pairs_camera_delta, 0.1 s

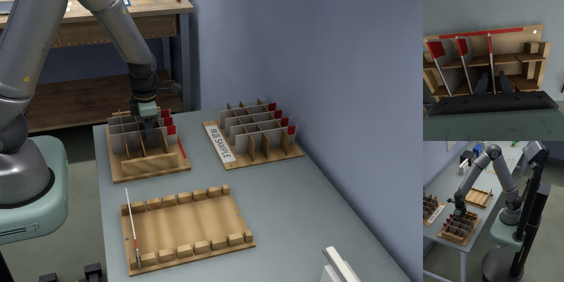R -186 -21 1166, -1 82 58, 29 56 -78, 26. Base. Camera 725, 1 -82 -58

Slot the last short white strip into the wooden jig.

position x=+0 y=-5 z=-3
